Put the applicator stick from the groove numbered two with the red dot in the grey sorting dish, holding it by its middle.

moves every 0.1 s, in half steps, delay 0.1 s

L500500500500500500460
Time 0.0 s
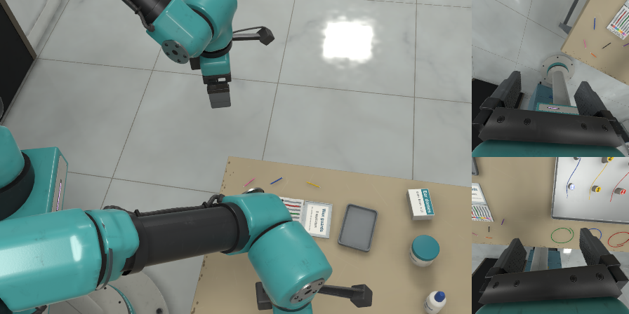C558 R506707306500600500506500400094 L477699418500600500506500400094

L510506488499502496460
L523514472499506491460
L539524449500508485460
L555532431500510481460
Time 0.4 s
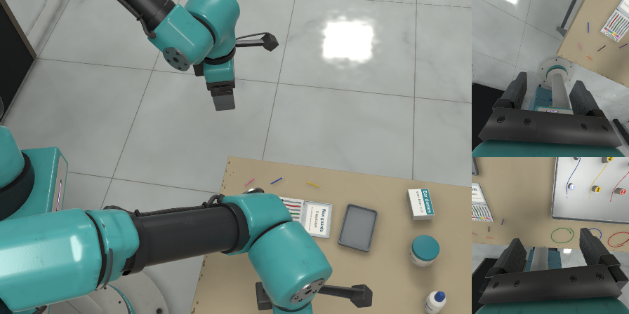C558 R506707306500600500506500400094 L482702412507600499503499400067

L562540421498512480460
L565546418498512479460
L566548416499514475460
L565552418498514474500
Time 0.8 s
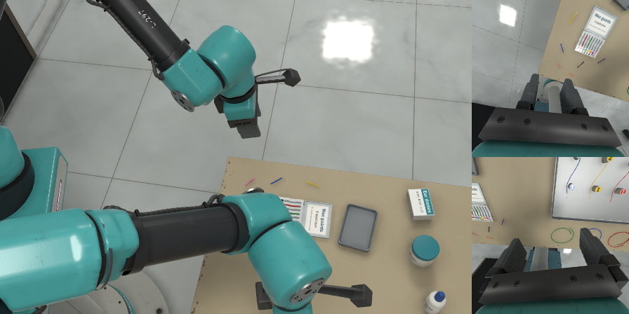C558 R506707306500600500506500400094 L496711395522598498493499400031

L560556420497512476500
L557560425498512479500
L549564436498510480500
L541568450496508484500
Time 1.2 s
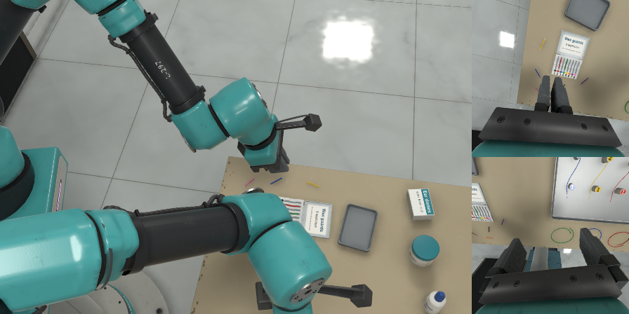C558 R506707306500600500506500400094 L508724379537593495485500401007

L529566461497508489500
L517554478498504493500
L509538492
L503516499
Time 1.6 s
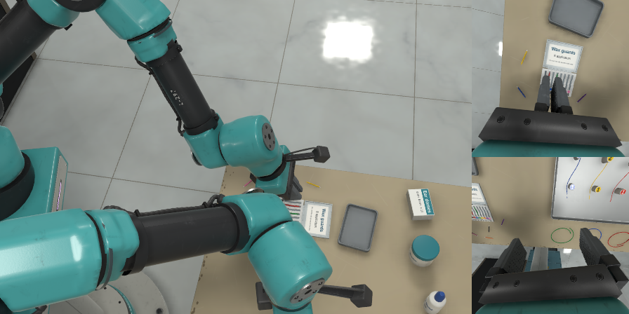C558 R506707306500600500506500400094 L513736373541591493481500402007

hold
L500500500
hold
hold
L511516499
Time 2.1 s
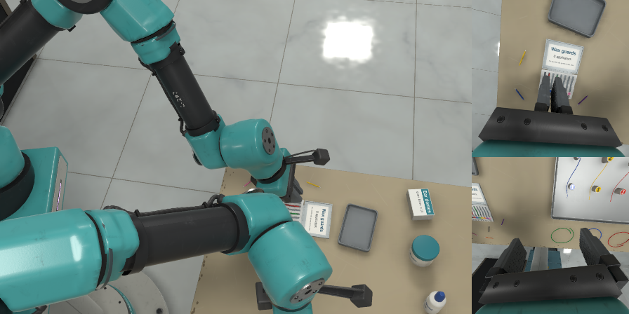C558 R506707306500600500506500400094 L513737373541591492481500402007

L520532498
L515536498500502500500
L506530500
L502524501
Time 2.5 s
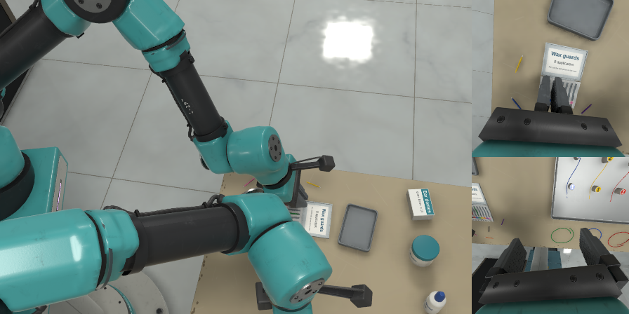C558 R506707306500600500506500400094 L516744373541591492480500402007

L500516500
L500506500
hold
hold
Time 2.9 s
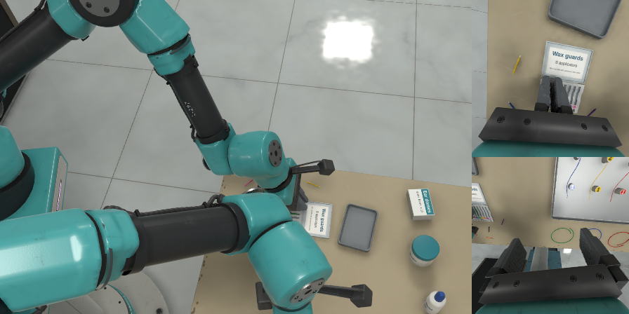C558 R506707306500600500506500400094 L516746373541591492480500402007

hold
hold
L500500500500500500497
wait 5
L500492500
L501482498
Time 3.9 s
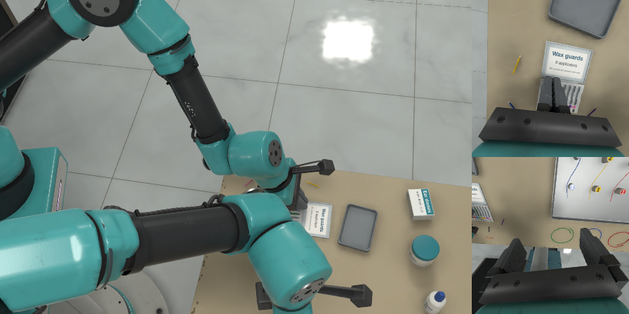C558 R506707306500600500506500400094 L516746373541591492481500402002

L508466496
L519456493
L541454483
L563456473
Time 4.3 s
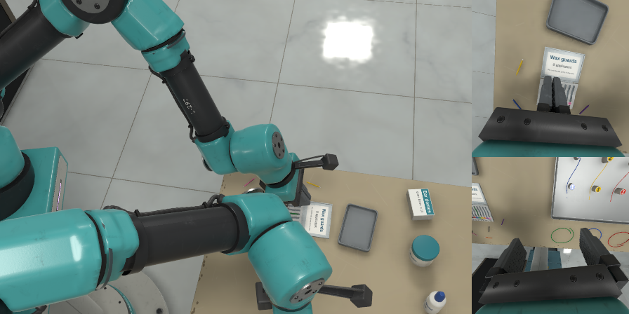C558 R506707306500600500506500400094 L519738372541591492480500402002

L581468467
L595482458
L595504456
L588524460
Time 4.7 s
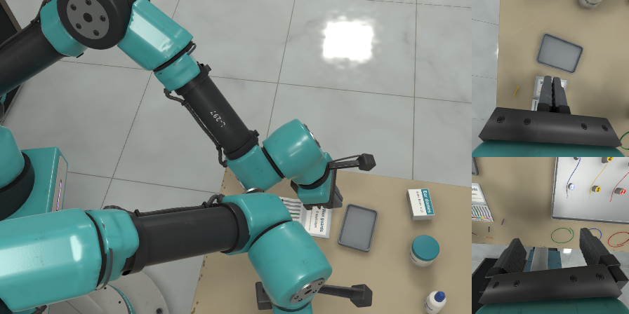C558 R506707306500600500506500400094 L537732364541591491480499402002

L569536473
L538538486
L516528495
hold
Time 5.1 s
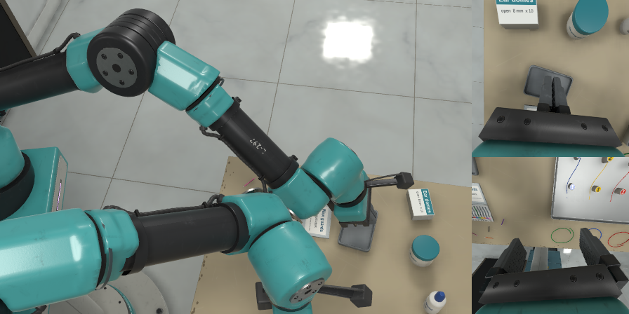C558 R506707306500600500506500400094 L549739359541591492480500402002

L502502501
hold
hold
L500510500
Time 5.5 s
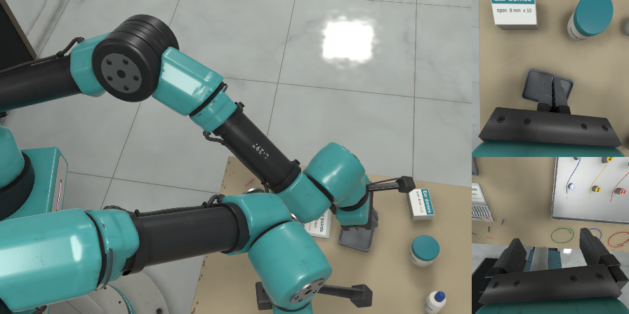C558 R506707306500600500506500400094 L549740359541591492480500402002

L500526500
L500530500
L500520500
L500510500
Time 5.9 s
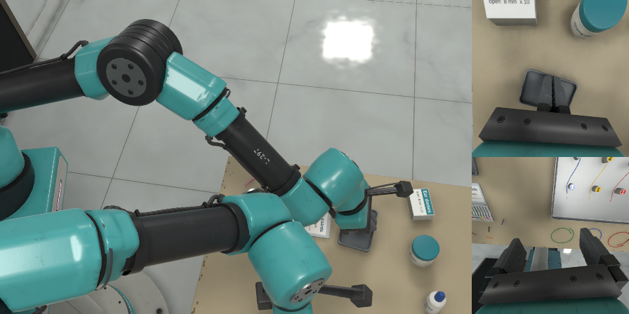C558 R506707306500600500506500400094 L549745359541591492480500402002

hold
hold
L500502500500500500510
hold
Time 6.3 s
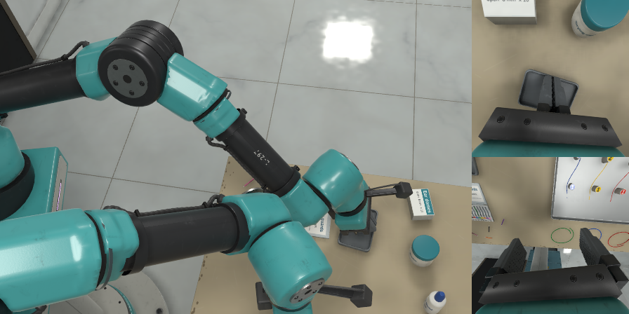C558 R506707306500600500506500400094 L549745359541591492480500402006

hold
hold
L500496500
L500486500
L498476499500500500538
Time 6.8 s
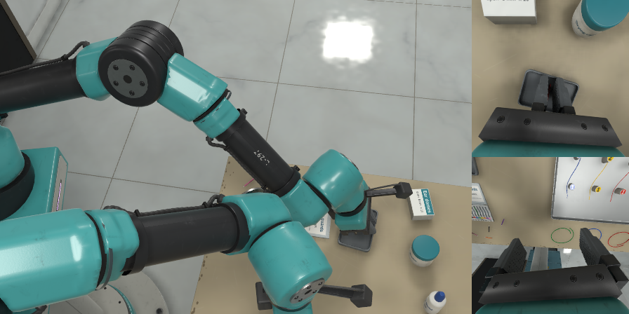C558 R506707306500600500506500400094 L549745359541591492480500402012

L498464499
L496452501
L484438504
L473426506
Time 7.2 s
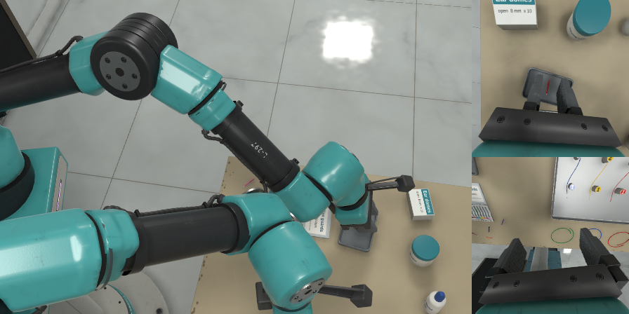C558 R506707306500600500506500400094 L548736359541591492481500402036

L464424508
L460436509
L467458506
L478474504
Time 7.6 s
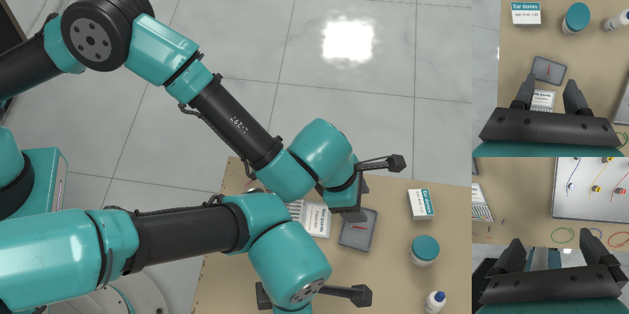C558 R506707306500600500506500400094 L540721361542591492481500402050

L489488503
hold
hold
hold
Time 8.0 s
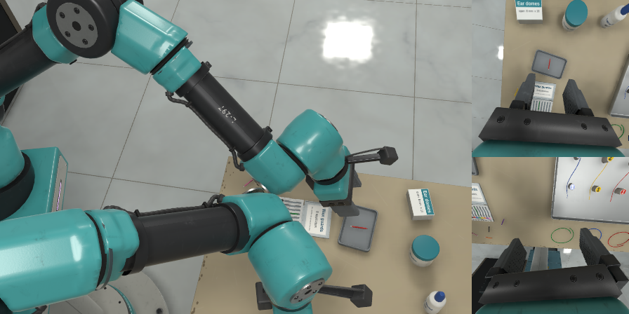C558 R506707306500600500506500400094 L538719361541591492480500402050

hold
hold
hold
hold
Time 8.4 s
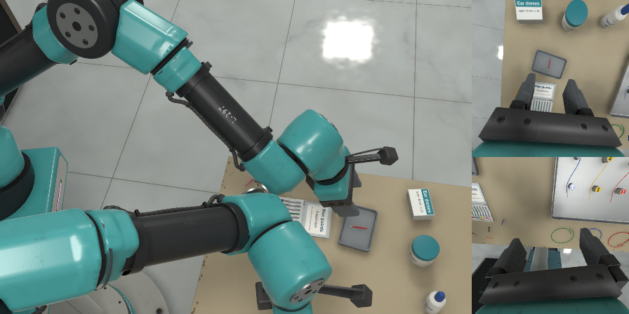C558 R506707306500600500506500400094 L538719361541591492480500402050

hold
hold
hold
hold
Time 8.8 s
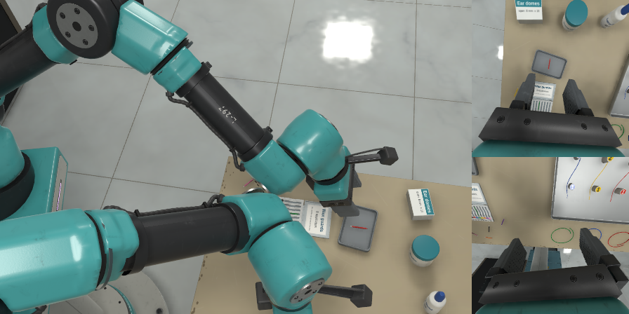C558 R506707306500600500506500400094 L538719361541591492480500402050

done
